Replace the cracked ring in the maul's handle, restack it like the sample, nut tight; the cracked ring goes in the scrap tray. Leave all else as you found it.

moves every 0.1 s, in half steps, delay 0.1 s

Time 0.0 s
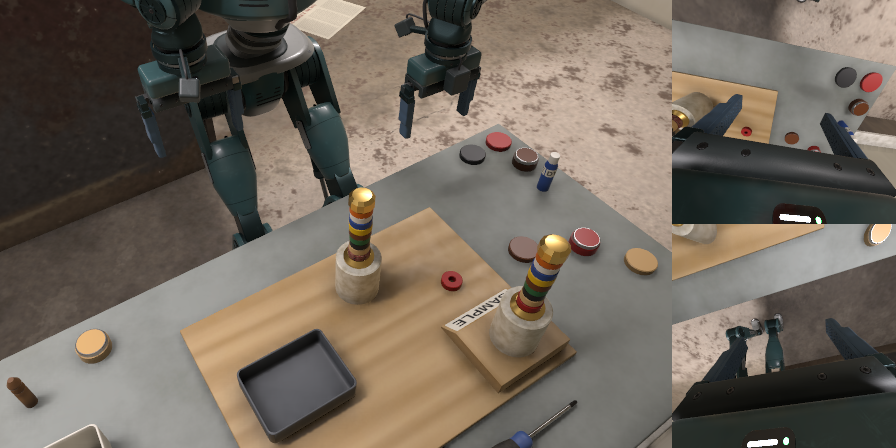C549 R454640413500600500414500448110e388565442 L545655442499600500586500551110e582606507

hold
L500494500
L500484500
L500466500
L500448500
L500428500
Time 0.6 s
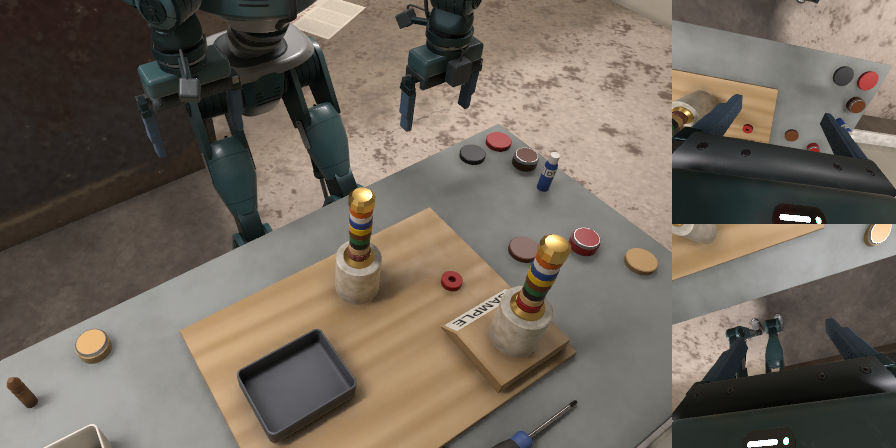C549 R454640413500600500414500448110e388565442 L545649442499600500586500551110e582604507

L500414500
L500412500
L498424500e484446502
L500444500e485450504
L500464500e491470505
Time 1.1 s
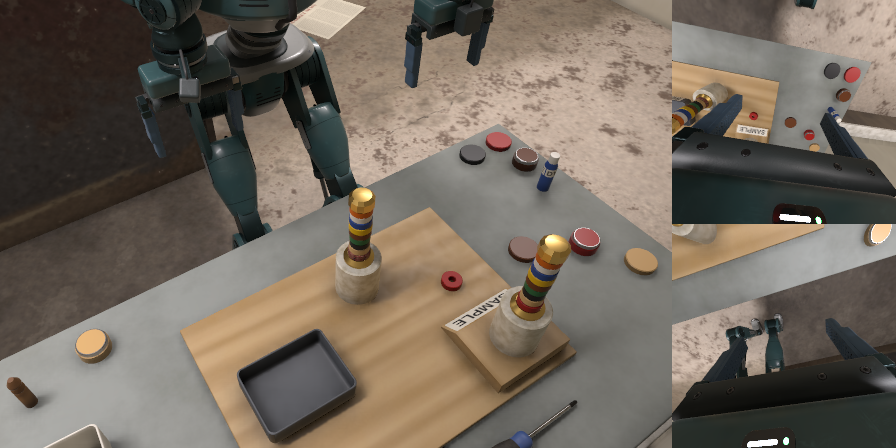C549 R454640413500600500414500448110e388565442 L545628442499600500586500551110e579593506

L500482500
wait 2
L500500500
B501499500
B503495499
B506490497
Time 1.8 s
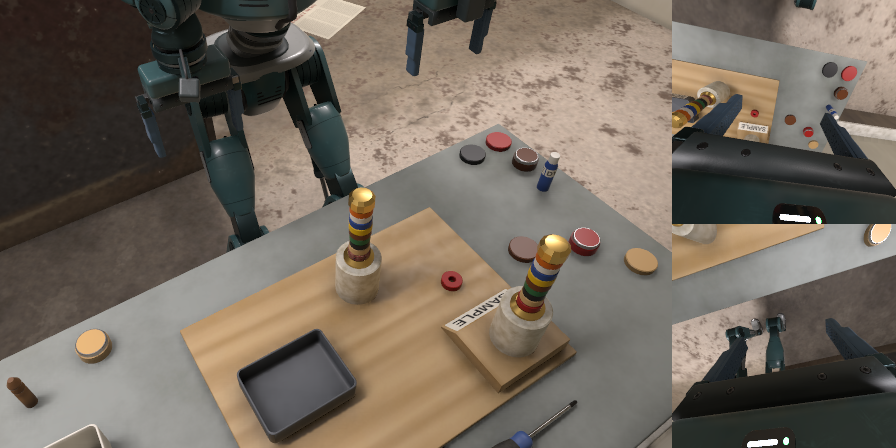C549 R454640413500600500414500448110e388565442 L545625442499600500586500551110e577589507

B510485495
B513480494
B515476493
B517473492
B519470492
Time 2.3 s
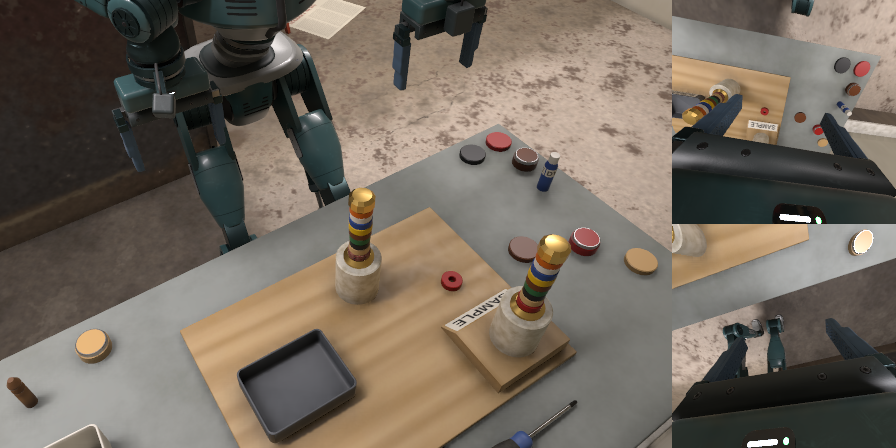C549 R447640404500600500413500450110e381565434 L538625431499600500587500549110e572589495

B521467491
B522464490
B522463489
B523463489
B523464490
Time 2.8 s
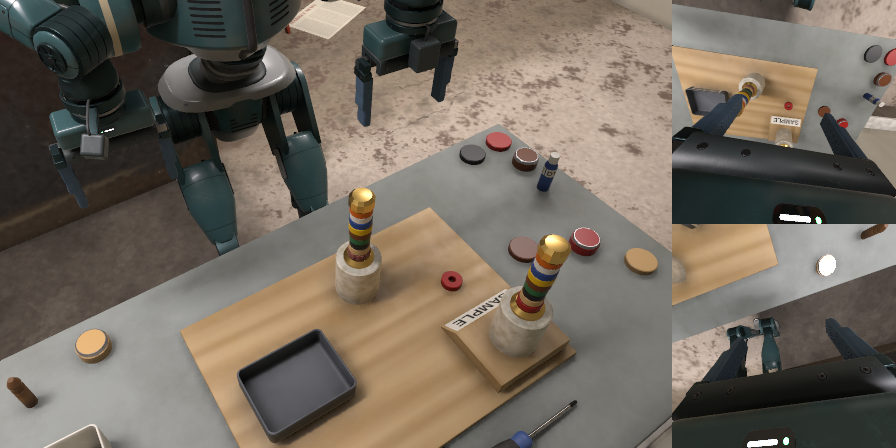C549 R432640386500600500412500453110e367565418 L524625409499600500589500546110e560589472

B523464490
B522465490
B520467491
B518470492
B516474492
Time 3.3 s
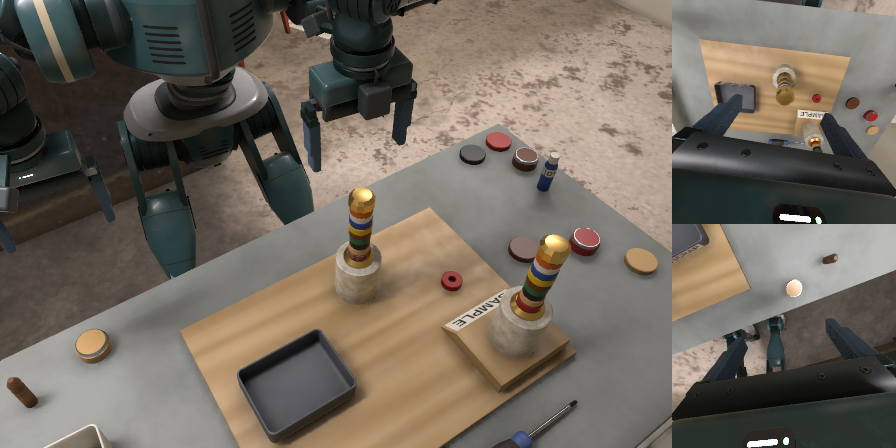C549 R417640368500600501410500456110e352565402 L510625389500600500590500543110e547589448

B515478493
B512482495
B509486496
B505491497
B502496499
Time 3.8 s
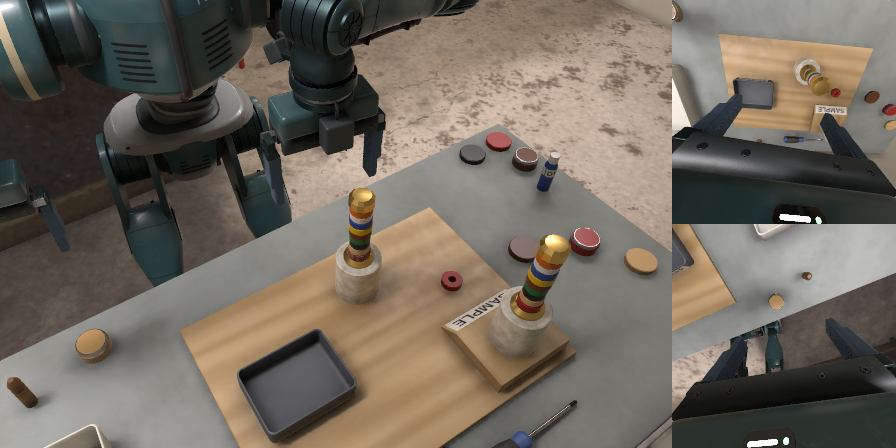C549 R406640356500600501409500459110e343565392 L499625374500600500591500540110e539589434

hold
hold
hold
hold
hold
R496498498498502500500
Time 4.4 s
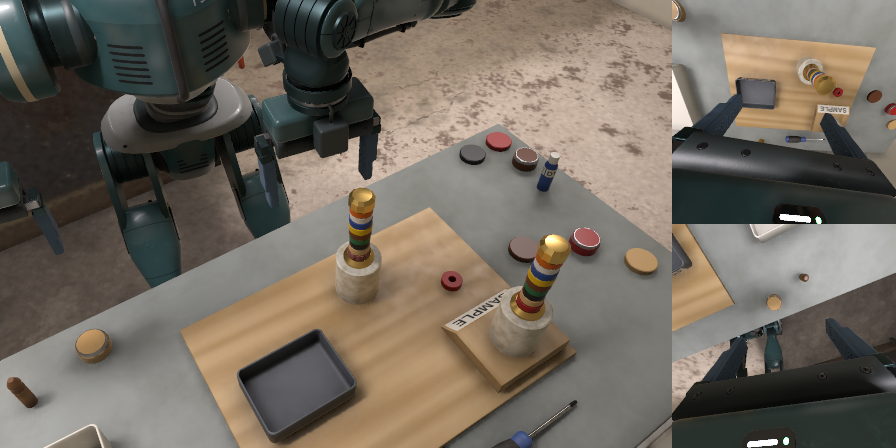C549 R405640355500600500409500459110e342565392 L498625373500600500592500540110e538589433

R489498491496504498500
R478496485495506495500
R468494480493510493500e467510520
R461496475491514491500e461514525
R455496470488516486500e452522528
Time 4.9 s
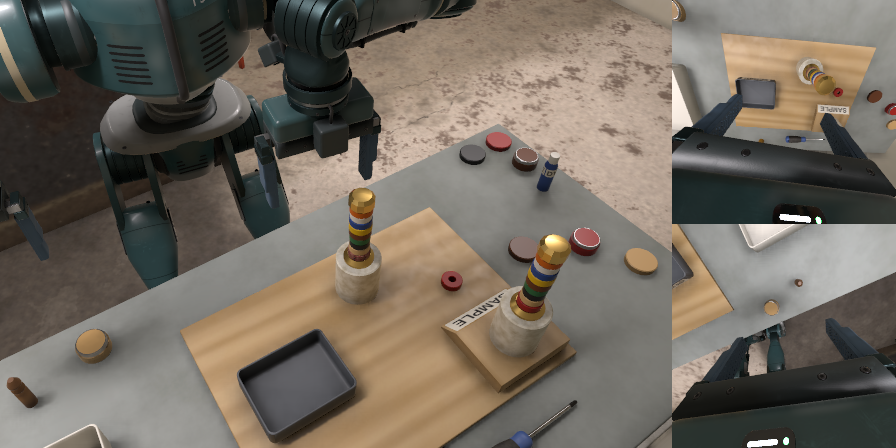C549 R400639352503600497407502463110e338566394 L498625373500600500592500540110e538589433

R451500470488516484500e446530531
R449504469486516484500e445538533
R451510470486516482500e444548531
R457516472487516478500e444560529
R467522476487514476500e446570527
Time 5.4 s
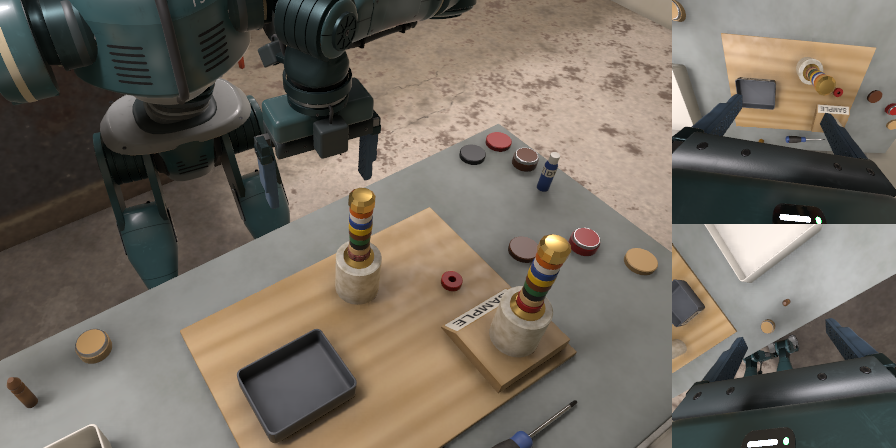C549 R389639344515598485404511476110e323576402 L498625373499600500592500540110e538589433

R483528478489510476500e456578517
R499534478489506474500e463584509
R517538480489502474500e474588499
R538536483489498474500e483592490
R560532485489494474500e495588479
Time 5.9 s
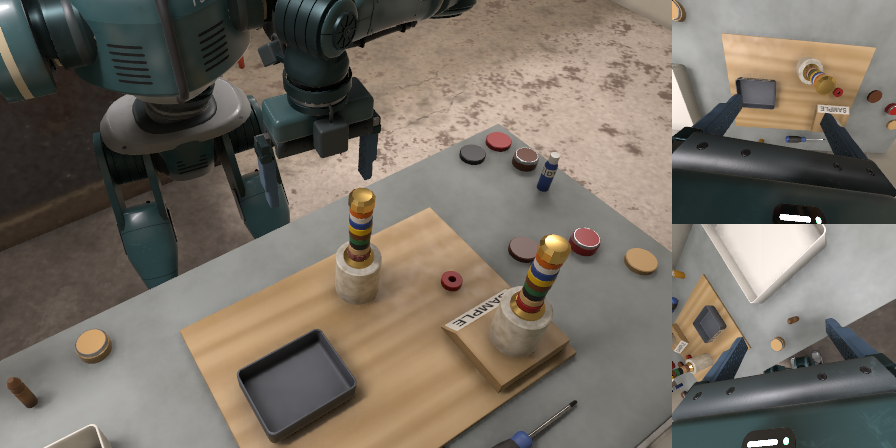C549 R385647337538588471408534482110e311598406 L498625373499600500592500540110e538589433

R578526490489490476500e506586470
R592518493487486478500e517578462 Le500500500
R603510499487482478500e526566455
R612498504484478480500e535558450
R611494512486478484500e539550450
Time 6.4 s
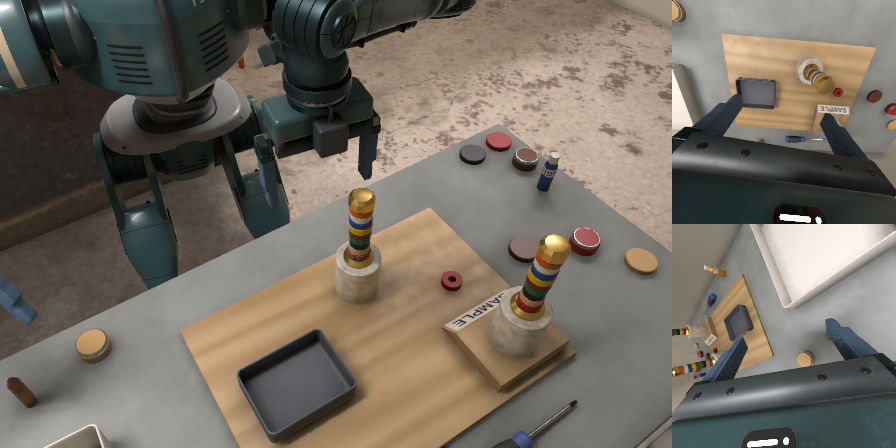C549 R403653335557575468418550471110e314620397 L498625373500600500592500540110e538589433

R606488520486478486500e543534451
R600482523485478488500e542522453
R591480526485478490500e542516457
R579482526487480492500e537508462
R565484524489484493500e532504470
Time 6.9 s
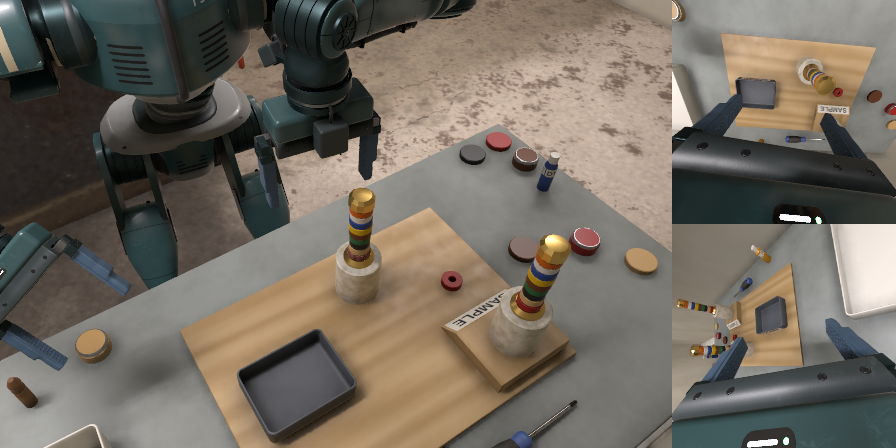C549 R434650340574561473436554446110e326629384 L498625373500600500592500540110e538589433

R554484521491486495500e525500475
R538490519492490497500
R523494511494494497500
R511496505
hold
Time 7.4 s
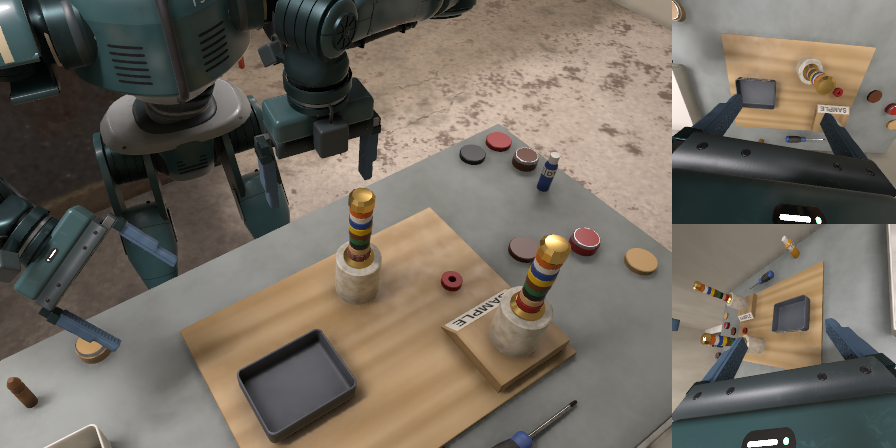C549 R447647346580556477445552434110e333630378 L498625373500600500592500540110e538589433

hold
R509500509496496501490 L507504507500508500460
R520500521492490501500 L516508516500518500460
R538500537486484500500 L530514532500534500460
R550502551480478501500 L543518546500548500460
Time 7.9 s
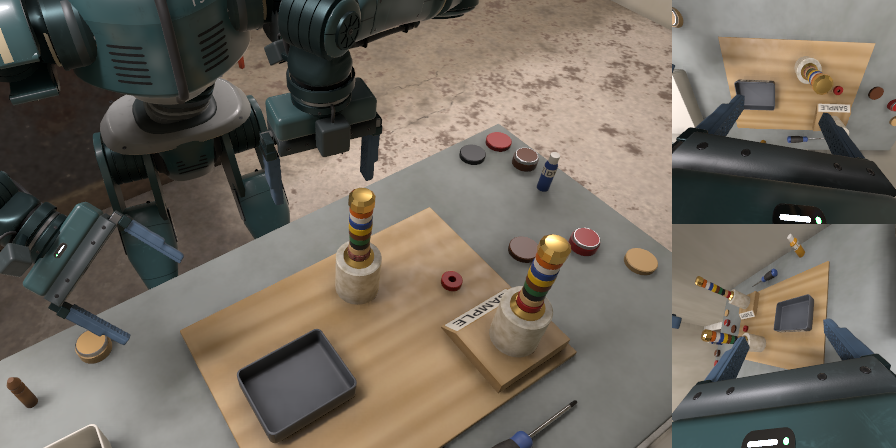C549 R450646348580555478447550431101e334631377 L500625374500600500594500534100e540590435

R559502560477474503500 L548522550500554500465
R561500562475472503500 L546522550500552500500
R561502562475472503500 L534516537500540498500
R559502562475472503500e552510474 L519508523500524498500
R559500562476472501500e560504475 L509504511502512500500
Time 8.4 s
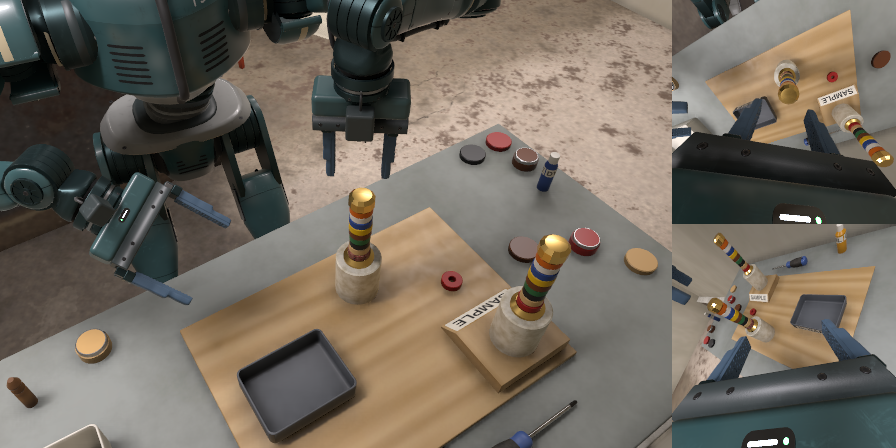C549 R465647363584553486465532412100e346635371 L511631386500600499600500491056e551596447

R559502562476472501500
R560504564475472503500 L500500498500500500500
R561504560475474503500
R558512552478474501500 L500500500
R557522544482476502500
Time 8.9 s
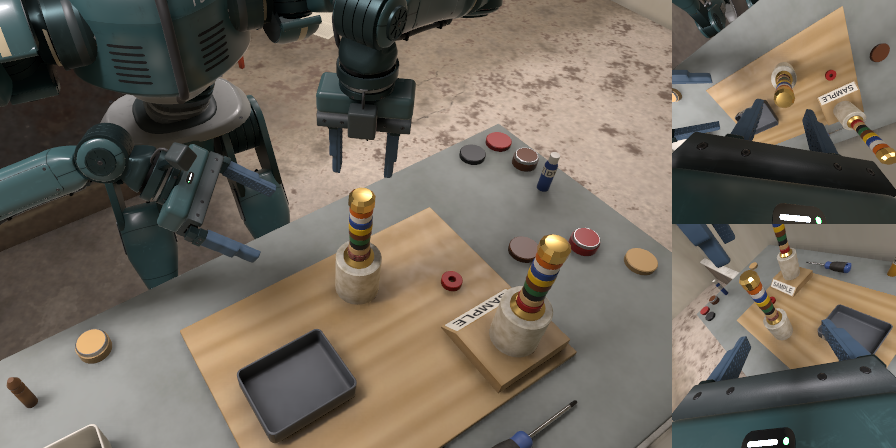C549 R481647380585553496490509401100e364637365 L512631388500600500599500485056e552597448

R555538529490486501500
R552548519
R539542509500500500500
R524526501
R508514499
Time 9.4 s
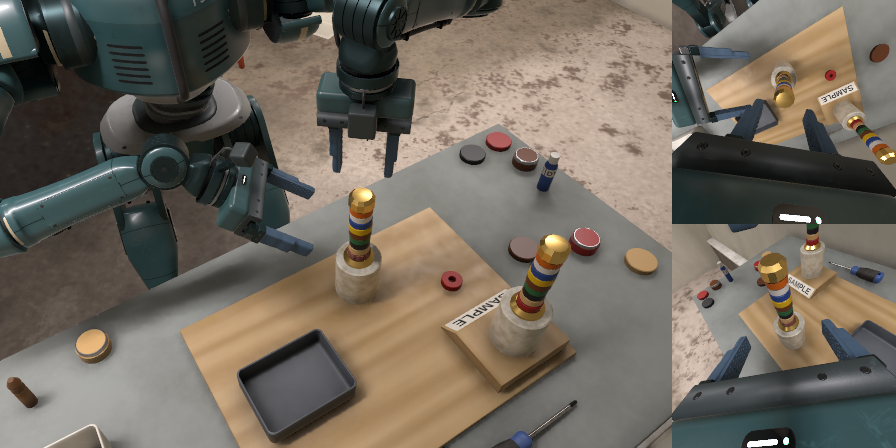C549 R495657388585553501501500400100e379642365 L512631388500600500599500485056e552597448

hold
R500500500
hold
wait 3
R500508498
R502518498
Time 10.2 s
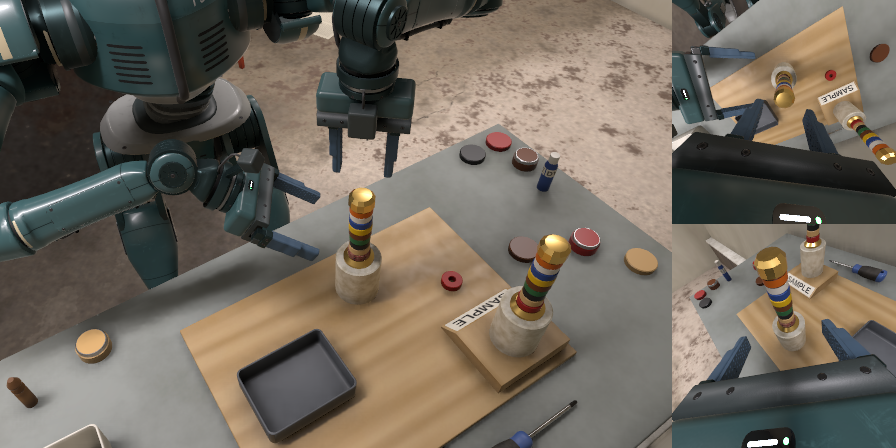C549 R497659388585553501501500400100e380643365 L512631388500600500599500485056e552597448

R504536499
R506550499
R506558497
R504556497
R504542497
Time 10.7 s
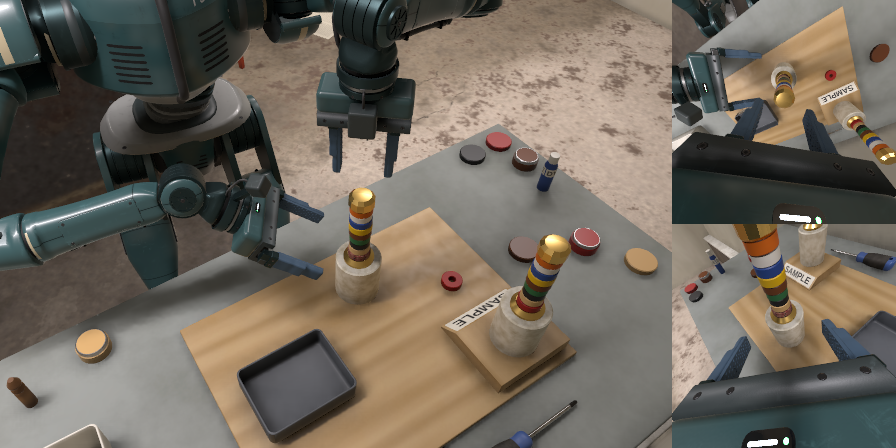C549 R498669387585553501501500400100e379648367 L512631388500600500599500485056e552597448

R502524498498500500500
R500512500
hold
hold
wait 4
R508508499 L500512498500502500500
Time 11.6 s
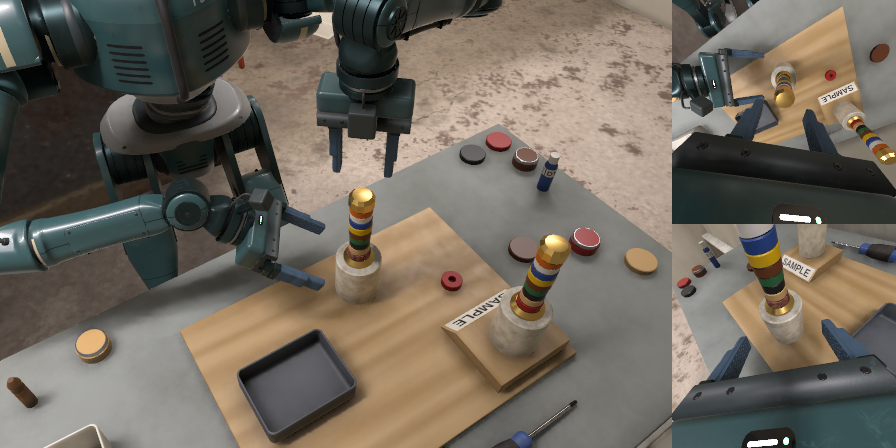C549 R498676386585553500501500400100e379652369 L512631388500600500599500485056e552597448

R518516500 L499524496500506500500
R530526500 L499528494500508500500
R540528499 L501524494500506500500
R548524500 L501516496
R550516500 L500506500
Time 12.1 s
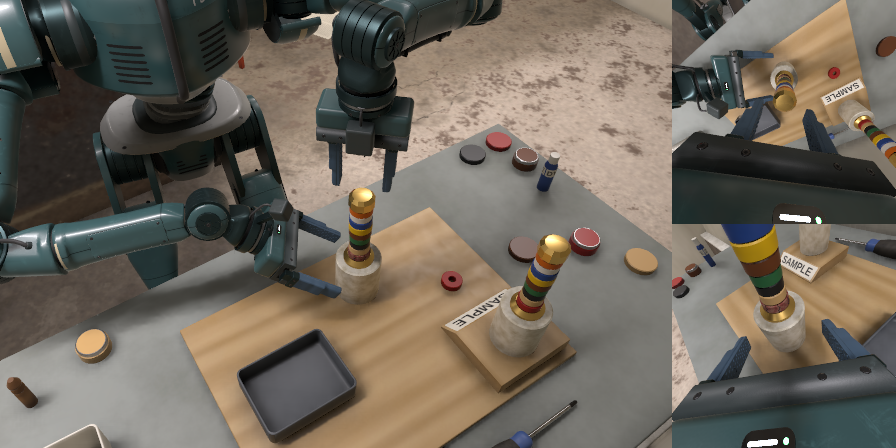C549 R506681386585553501501500400100e385654370 L512637386500600500598500481056e552599448

R540508501
R526504501e528492500
R512502500
hold
hold
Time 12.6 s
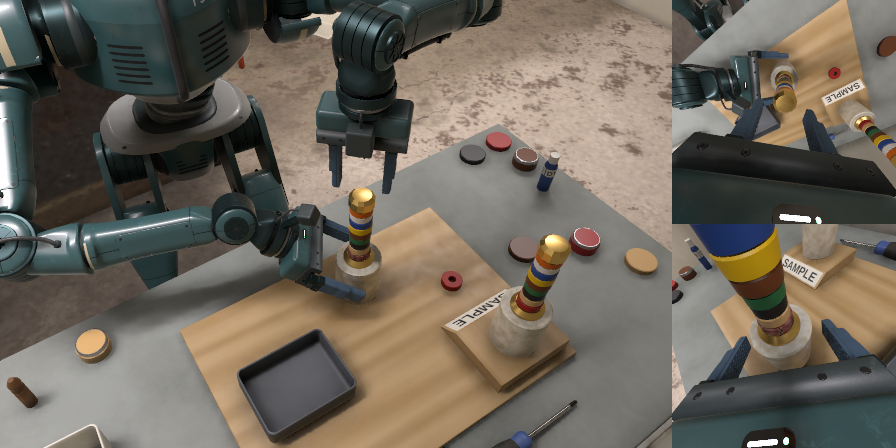C549 R514683386585553500501500400100e394653371 L512637386500600500598500481056e552600448

R500500500500500500460
R500500500500500500460
R500500500500500500460
R500500502500500500460
R500500500500500500460
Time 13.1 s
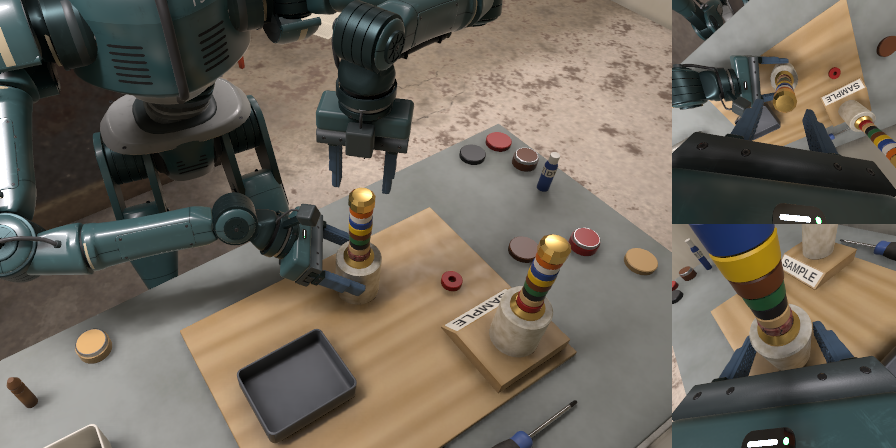C549 R514683386585553500501500400073e394653371 L512637386500600500598500481056e552600448

R500500500500500500490
R500500500500500500490
R500500500500500500490
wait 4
L500508500500504500500
L502516500500506500500
L502526502500506500500
L502534502500504500500e505508507
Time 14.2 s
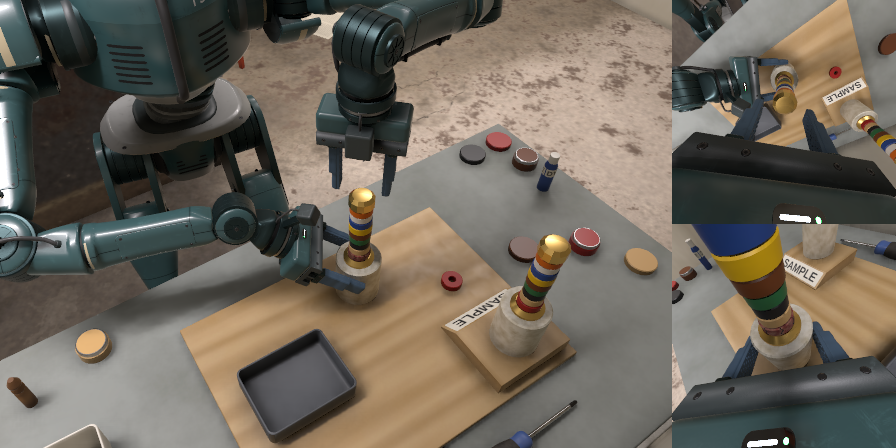C549 R514683387585553501501500400072e394653371 L512639387500600500598500479056e553600448

L502530500
L500520500500502500500
hold
hold
L500500500500500500460
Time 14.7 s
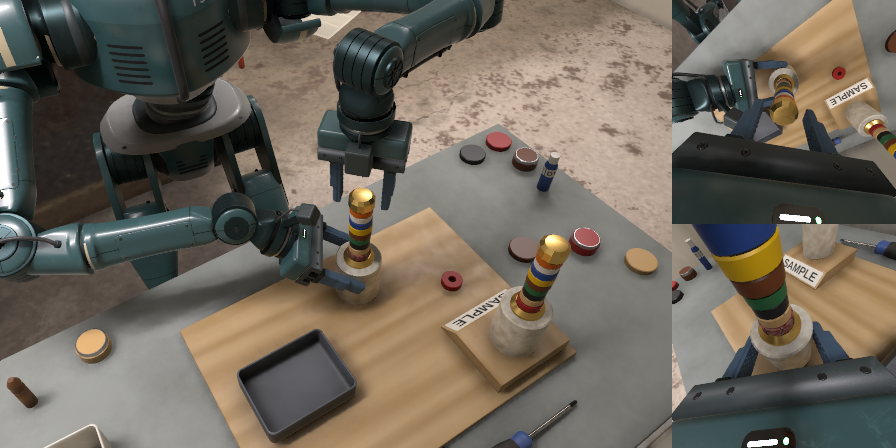C549 R514683387585553501501500400072e394653371 L512645387500600500597500476056e553602449

L500500500500500500460
L500500500500500500460
L500500500500500500460
L500500500500500500462
hold
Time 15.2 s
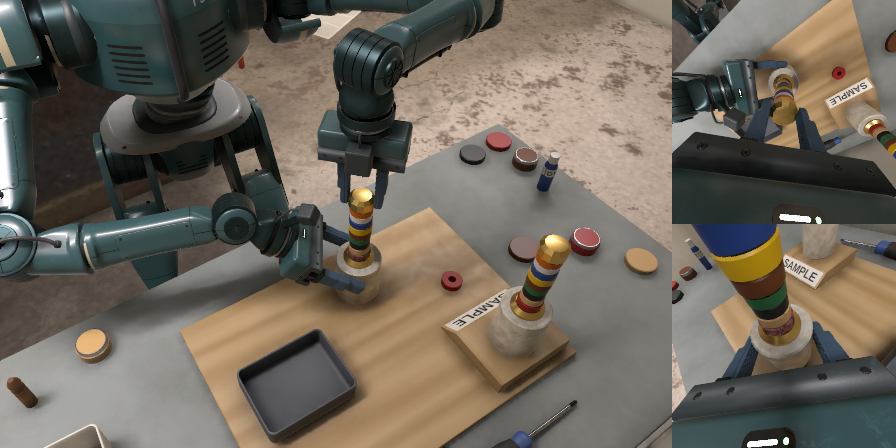C549 R514683387585553501501500400072e394653371 L512645387500600500597500476036e553602449

hold
hold
L500500500500476500500
L500500500500450500500
L500500500500420500500
L500500500498400500500
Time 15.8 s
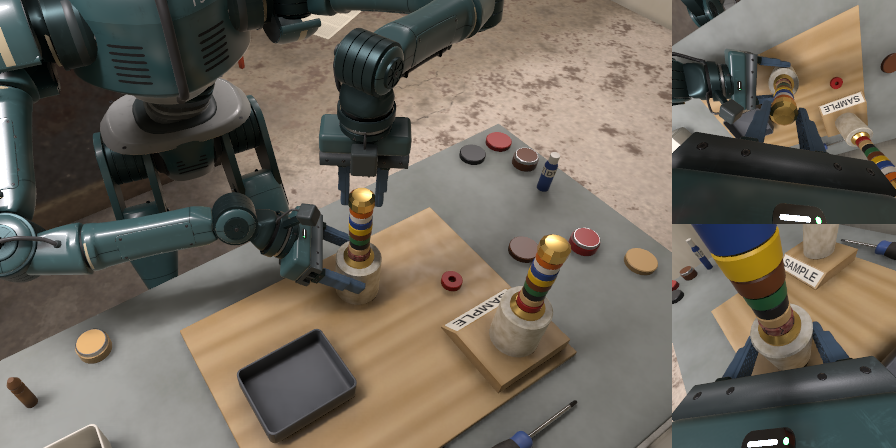C549 R514683387585553501501500400072e394653371 L512645387500600500600500501036e553602449

L500500500498390500500e499488504
L500500500500388500500
L500500500500388500500
L500500500498388500500
L500500500498388500500e499488504
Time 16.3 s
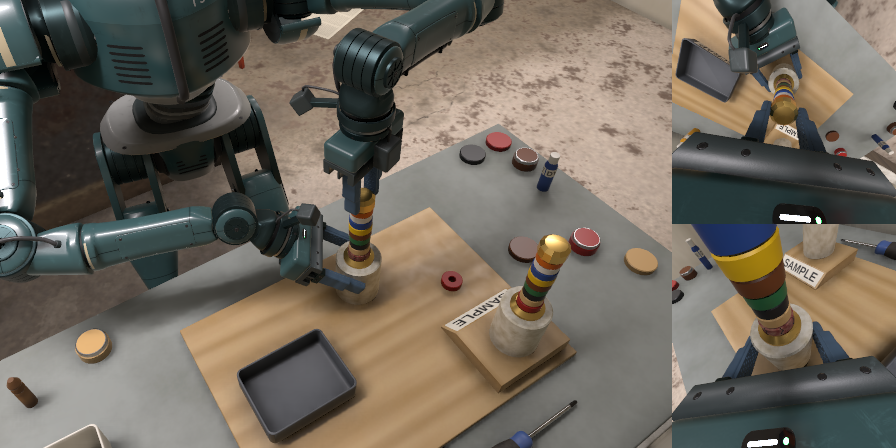C549 R514683387585553501501500400072e394653371 L512645387500600500551500586035e553600449

L500500500498388500500
L500500500498388500500
L500500500498388500500e499488504
L502500500498388500500
L500500500498388500500
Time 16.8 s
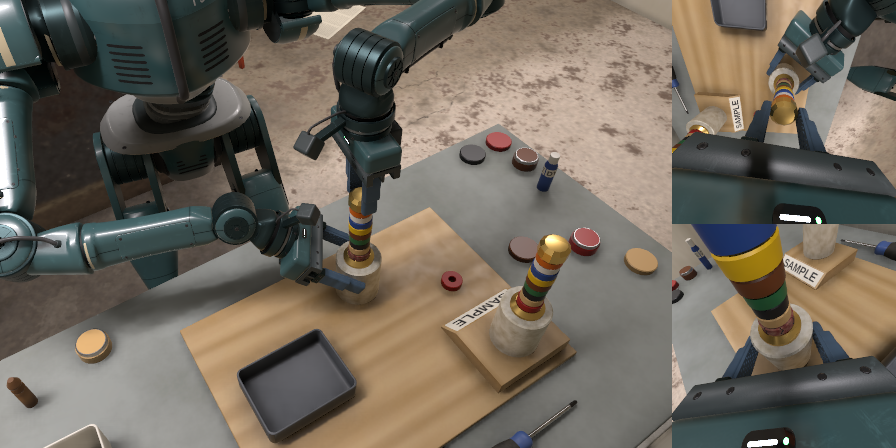C549 R514683387585553501501499400072e394653371 L512645387500600500450500587035e553597450

L500500500498388500500e498486504
L500500500498388500500
L502500500498388500500
L502500500500390500500
L500500500500388500500e496484501
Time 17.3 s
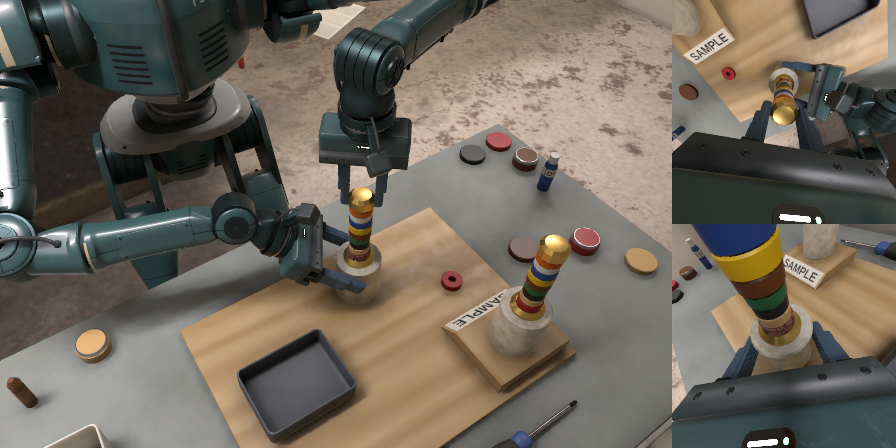C549 R514683387585553501501499400072e394653371 L512645387499600500400499501036e552594450

L500500500500388498500
L500500500500388500500
L500500500500390500500
L500500500500388500500e496484503
L500500500500388500500
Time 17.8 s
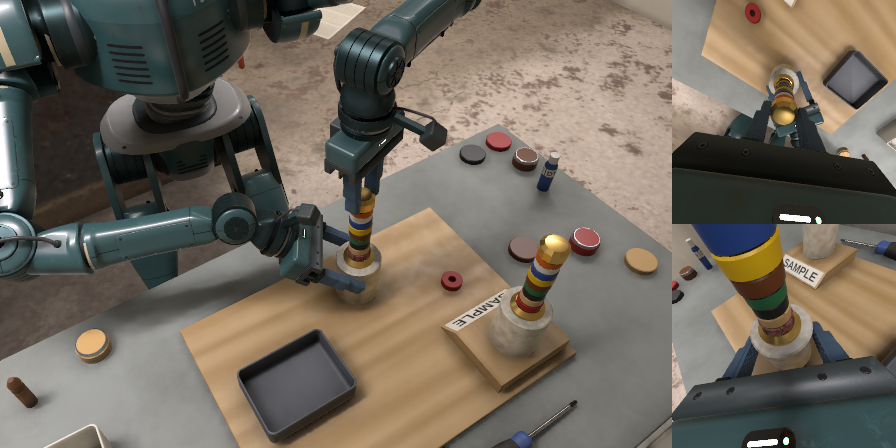C549 R514683387585553501501500400072e394653371 L512645387499600500449500414035e552591451

L500500500500388500500
L500500500500392500500
L500500500500412500500e494482503
L500500500500438500500
L500500500500466500500
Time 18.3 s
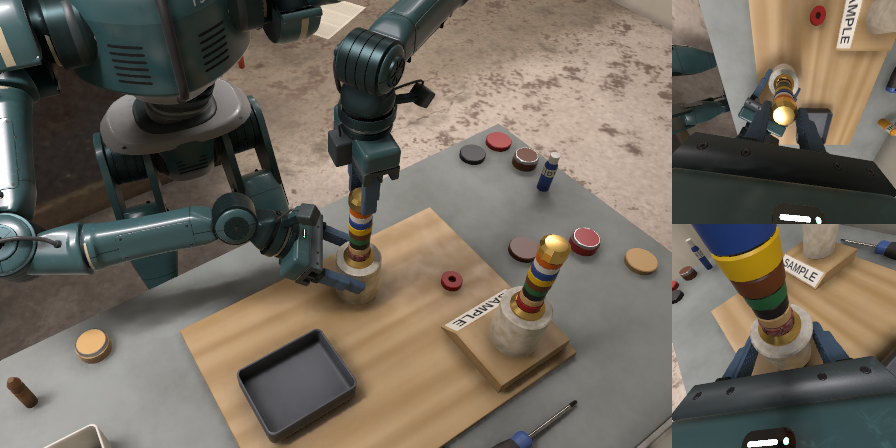C549 R514683387585553501501500400072e394653371 L512645387500600500539500408035e550587452

hold
hold
L500500500500524500510
L500500500500550498500
L500500500500578498500
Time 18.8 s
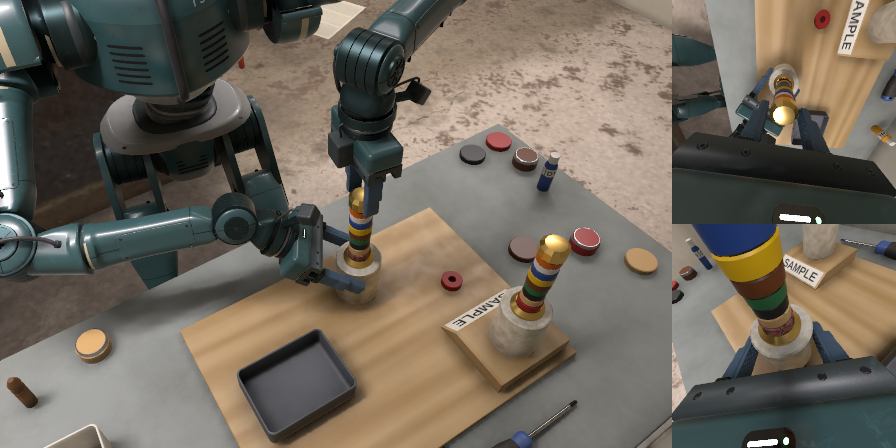C549 R514683387585553501501500400072e394653371 L512645387500600500536500407045e550586452

L500500500500600500500
L500500500500610500500
L500500500500610500500
L500500500500610500500e502508498
L500500500500612500500
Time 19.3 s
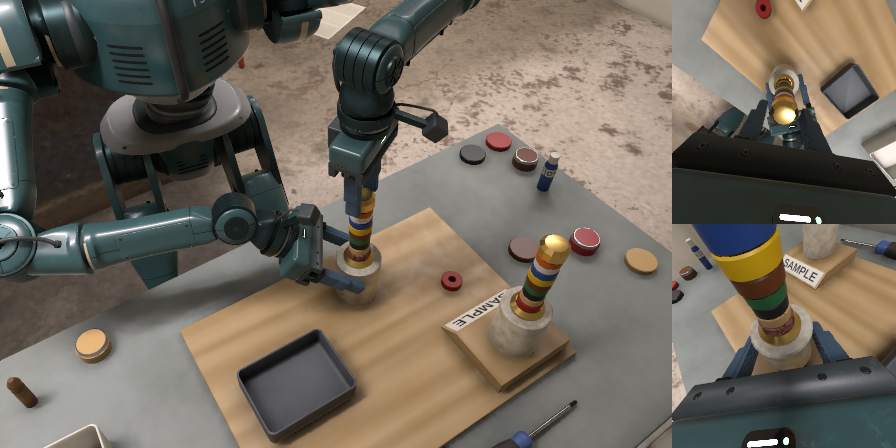C549 R514683387585553501501500400072e394653371 L512645387500600500446500416045e551591451

L500500500500612500500
L500502500502612498500
L500500500500610498500
L500500500500610500500
L500500500500612500500e502510498
